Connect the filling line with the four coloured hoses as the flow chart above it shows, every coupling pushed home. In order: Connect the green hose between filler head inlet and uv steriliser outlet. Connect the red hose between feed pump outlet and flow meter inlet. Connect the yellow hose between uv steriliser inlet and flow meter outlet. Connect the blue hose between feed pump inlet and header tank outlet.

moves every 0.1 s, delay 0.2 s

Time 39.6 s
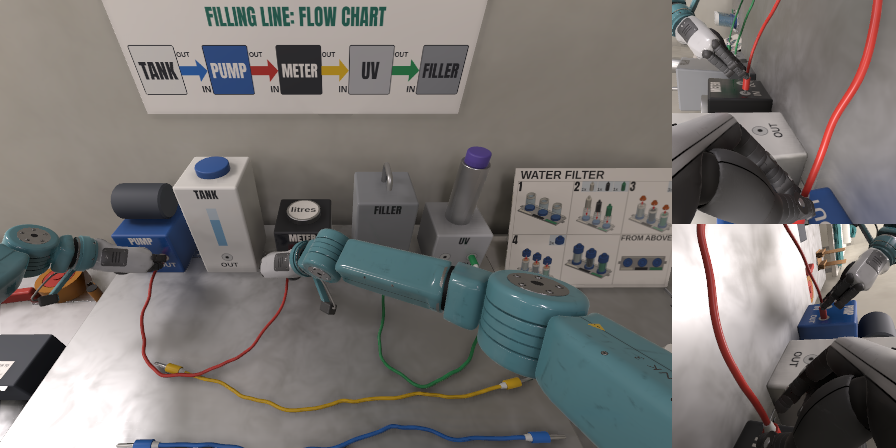C541 R475633364503581559400500506012t515528624i515567625m507543574e555576299 L400632369499577563400500498000t520465626i518449626m506456566e390573276 E500541

Lt496486496i501508497m500500502
R499498502
R499493500 Lm500500503
R500487498 Lt496484496i501509497
R500484497
R500487497
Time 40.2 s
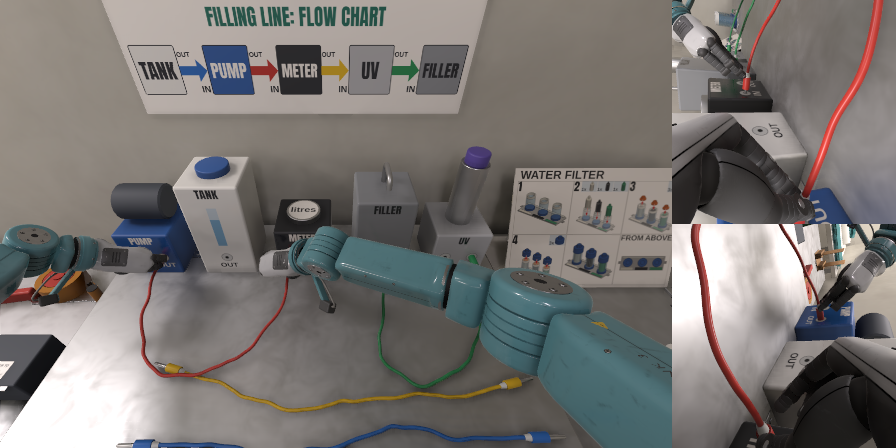C541 R475630363503581559400500506013t515527624i515567625m507543574e556575300 L400632369499578563400500498000t520466626i517450625m506456568e390574276 E500541

R499494499
hold
hold
hold
hold
hold
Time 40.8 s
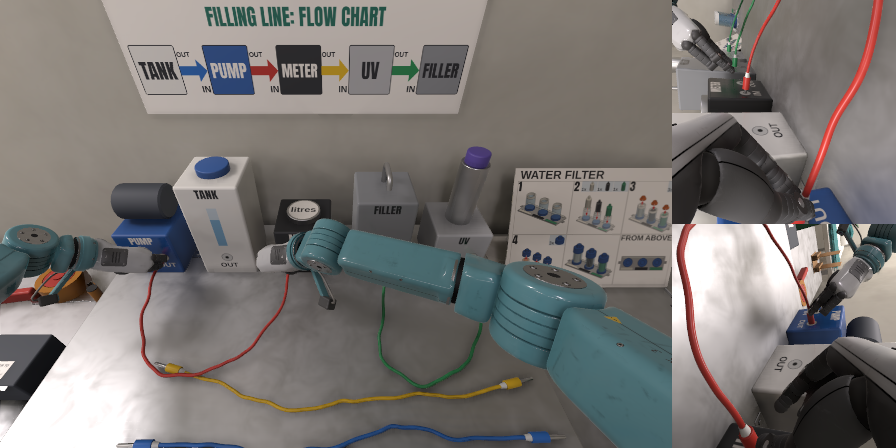C541 R475625362503581559400500506013t515527624i515567625m507543574e559574301 L400632369499578563400500498000t520465627i517449625m506456569e390574276 E500541

R500503505
R499504506
hold
R499503503
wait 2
R500505504504499501500
R501509506509499502500
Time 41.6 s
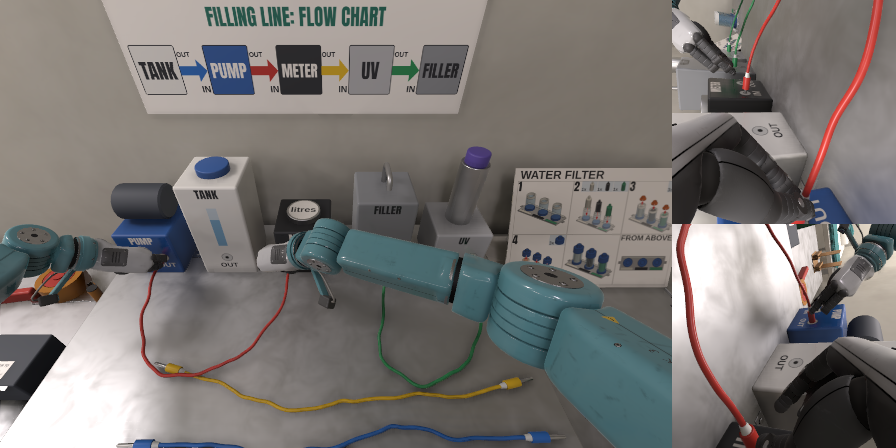C541 R475626363503581559400500506013t515527624i515567625m507543574e558573301 L400632369499578563400500498000t520465627i517449625m506456569e390574276 E500541

R501513506512499502500
R501515505513498502500
R500515504511498502500
R500515504507499502500t501502500i500498500
R500514503504499501500t500504500i500496500
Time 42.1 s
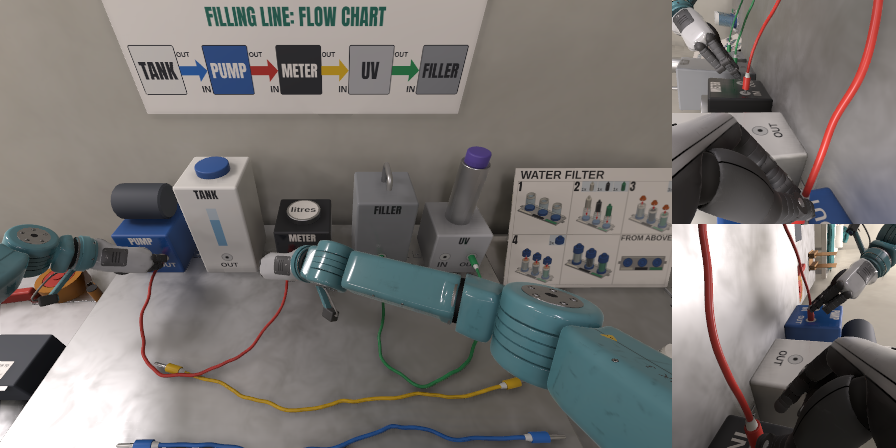C541 R475629364500570571400497503013t515527624i515567625m507543574e560580297 L400632369499578563400500498000t520465627i517449625m506456569e390574276 E500541

R499512502
R499508502t500503500i500496500
Rt500503500i500496500
R500502503i500496500
Rt500503500i500496500
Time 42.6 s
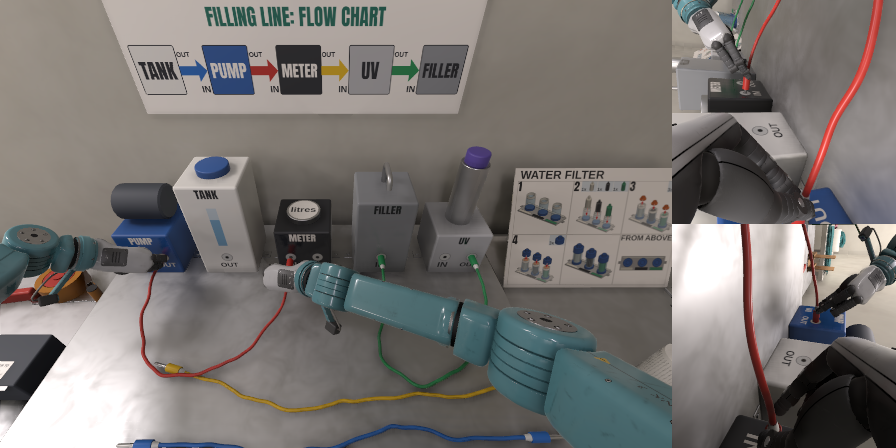C541 R475634365497565576400495501007t515531624i515563625m507543574e560586294 L400632369499578563400500498000t520465627i517449625m506456569e390573276 E500541

Rt500503500i501495500
R500502503499500500500t500503500i501495500
R500501503497499500500t500503500i501495500
R501500504495498500500t500499500i500499500
R501500504t500504499i500495498
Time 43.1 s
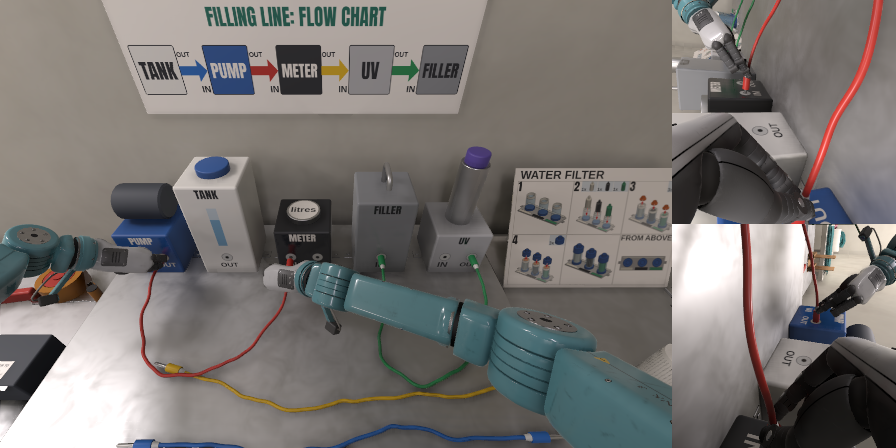C541 R475634365497565576400495501001t515535624i516557626m507543574e560585294 L400632369499578563400500498000t520465627i517449625m506456569e390574276 E500541

Rt500509498i501491497m500500497
Rt501511497i502488496
Rm500500497
Rt501510497m500500497
R501502504t501516494i503483493m500500497
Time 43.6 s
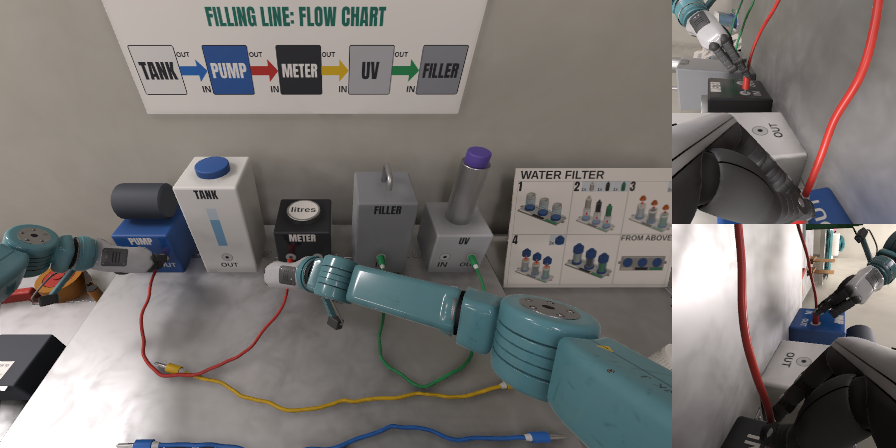C541 R475634365496568573400495500000t515536624i516555626m507543572e560582296 L400632369499578563400500498000t520465627i517449625m506456569e390574276 E500541

R502502507t502520492i504479491m500500497
R502502510t502520492m500500497
R503502514m500500497
R505502517500500499500m500500497
R506501519m500500497
R506502520
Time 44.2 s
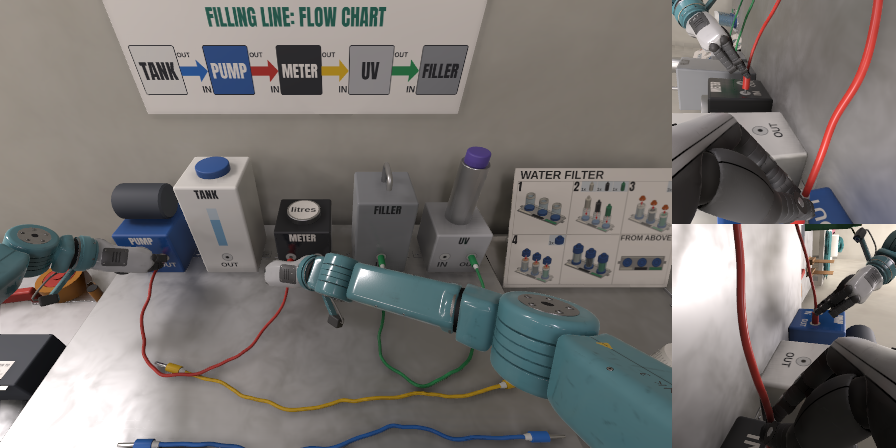C541 R475634366495569573400494499000t516536624i516554625m507543567e560581297 L400632369499577563400500498000t520465627i517449625m506456569e390574276 E500541

R506503519
R507503519i504480491m500501499
hold
R506504513
R506504512
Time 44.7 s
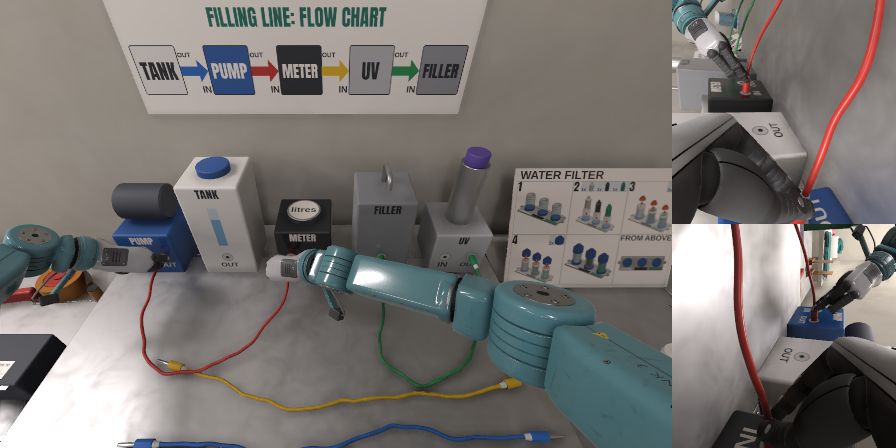C541 R475633369495569573400494498000t519537624i516554625m507544564e559578298 L400632369499577563400500498000t520465627i517449625m506456569e390574276 E500541

hold
hold
R506505513
R507506514
R507506515
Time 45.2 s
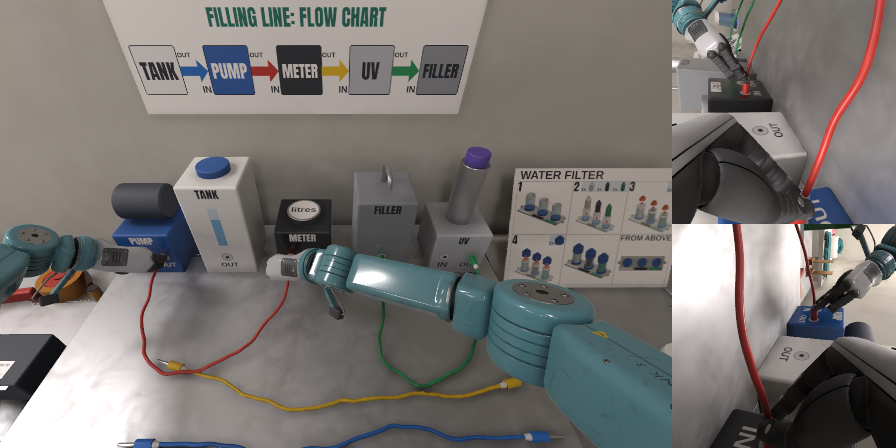C541 R475633369495569573400494498000t519537624i516554625m507545563e558578299 L400632369499577563400500498000t520465627i517449625m506456569e390574276 E500541

R508505515
hold
hold
R504505507 L499503505m500500501
R501504501t498513495i503487494m500500502 L499504498t496490497i501504499m500500502
R500504501t497500499i500501499m500500504 L499505497t496500498i499493500m500500504
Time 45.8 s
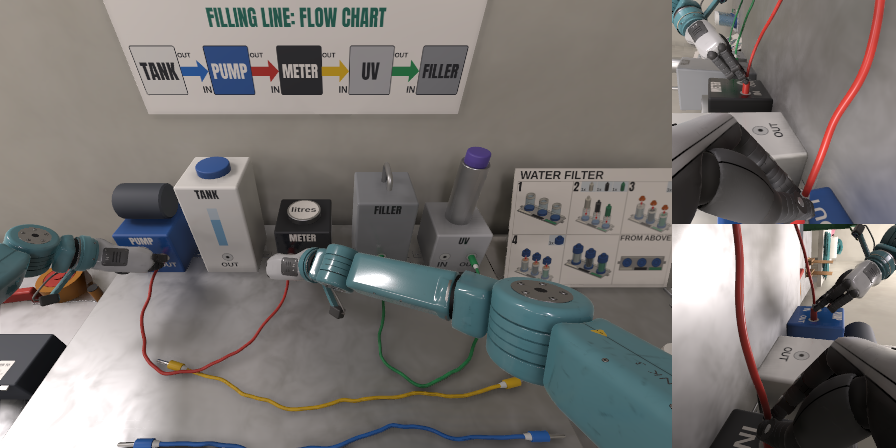C541 R475633369494569572400494498000t519537624i516554625m507545563e558578299 L400632369499577563400500498000t520465627i517449625m506456569e391574277 E500541

R501502501t497492501i499511500m499500507 L500503499t497507498i499486500m500500504
R503493499500501500500t496490501i498512500m499499505 L501497498t498509498i499486499m500500503
R506482494500503500500t497490501i498512500m500500503 L502488497500498500500t499509498i499488499m500500502
R514474486500507500500t499496500i499505500m500500502e525502499 L502480492500493500500t499504500i499495500
R523471479500511500500i500501500m500500502e531506495 L504475487501488501500t500501500i500499500
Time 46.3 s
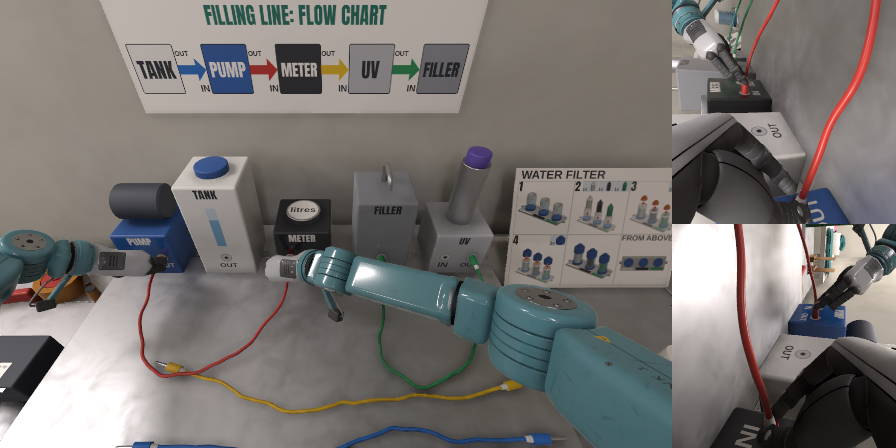C541 R476633367496568573400495499004t517533624i516560625m506544569e560579297 L400632367498576564400500497004t516467625i516440626m506456573e388574271 E500541

R533474476500514500500m500500502 L508475482502485501500i500501500
R540479474500516500500i500499500m500500502 L512477478502484500500e475470470
R540487475500515500500i500499500m500500502 L513484477502485500500
R536492478500514500500 L513488478502486499500
R533496480500513499500m500500502 L514492479501488499500
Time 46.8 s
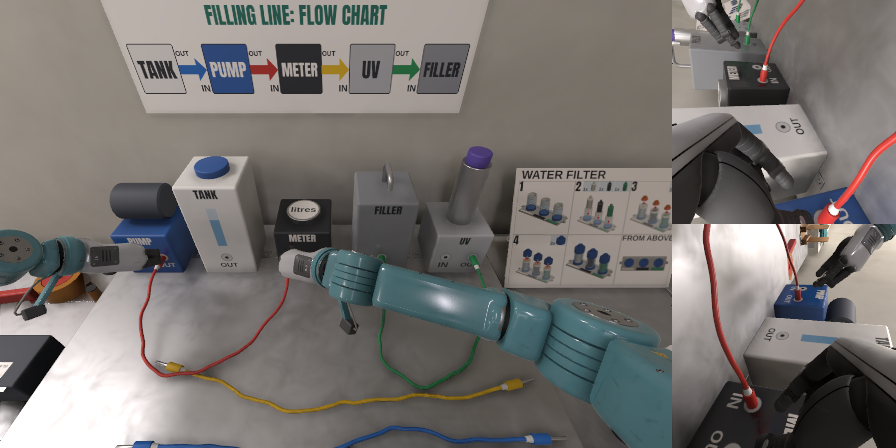C541 R488620358509569572402495517014t515527624i515567625m506544572e576583293 L402621360485575564402498479013t515473624i515433625m506456574e376564257 E500541

R532498481500512499500m500500501 L514494479501489499500
R532499481500511500500 L513497479501488500500
R533500480500512500500 L513498479501487500500e498508485
R539502478500514499500 L514500476501485500500e500513486
R545503475500516499500 L516502472502483500500
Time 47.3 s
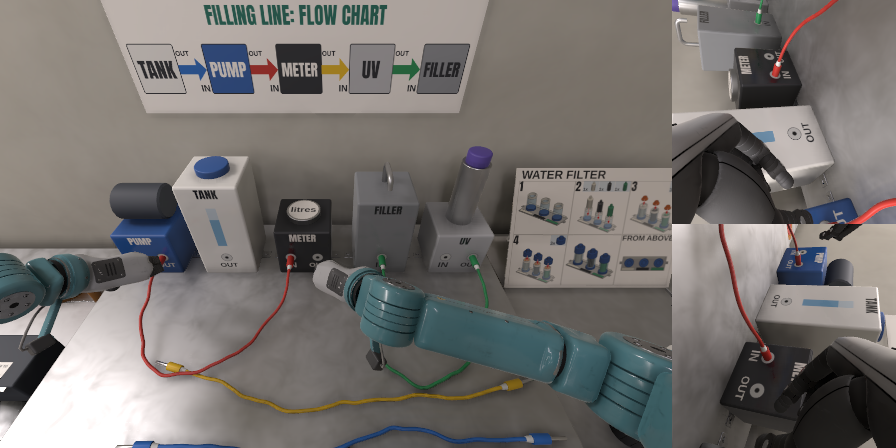C541 R507616347525568568408495539013t515527624i515567625m506544574e588589285 L408616348470574561410499457013t515473624i515433625m506456574e371557248 E500541

R548504473500517500500e525505478 L518502471503482501500
R548506473500518500500e524503477 L518504471503481501500
R548508474500518500500e523502476 L518507472502481500500
R548509475500517499500 L518510472502482500500
R549510475499517499500 L518512472502482501500
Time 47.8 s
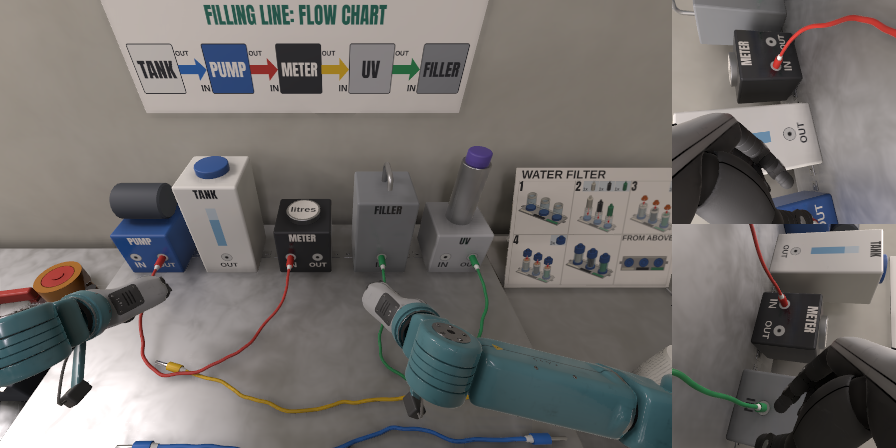C541 R530617333543568559422494563013t515527624i515567625m506544574e600591274 L416617334453572552426500433013t515473624i515433625m506456574e372564243 E500541

R548511475499518499500 L517513473502482501500
R548514475500518500500 L516515474502482501500
R547516476500517500500 L515518474501482501500
R544518478500516499500e519491478 L515519477501483501500
R538519481500514499500 L512520482501485501500
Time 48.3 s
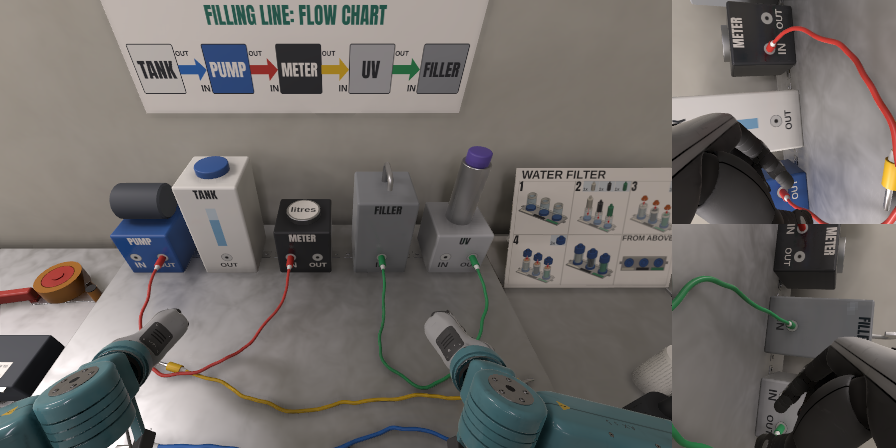C541 R559623318560569541449495586013t515527624i515567625m506544574e613591259 L426623317437570535455504411013t515473624i515433625m506456574e382585242 E500541

R527520487500511500500 L507519489501489501500
R517518492500508500500 L504515494501492501500
R507511496 L502509497
hold
hold
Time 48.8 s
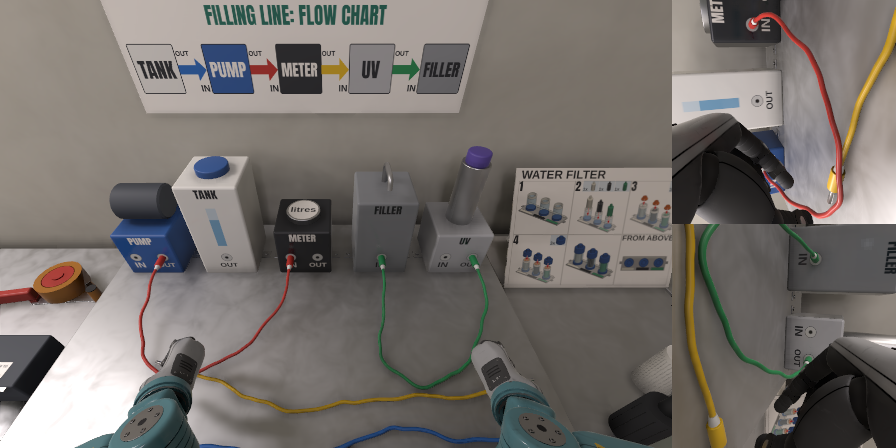C541 R577633309568569526469494595013t515527624i515567625m506544574e620588250 L431632308430568520478505403013t515473624i515433625m506456574e395599240 E500541

R500500500
hold
Re499504495
Re496510486
Re493515478
Re490516475
